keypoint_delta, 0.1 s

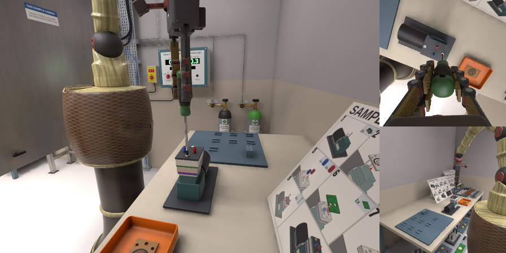R -13 41 428, 0 100 0, 21 0 -98, 30. Camera 336, -1 28 96, 100 3 0

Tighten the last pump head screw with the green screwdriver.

R500504502517500472483500532
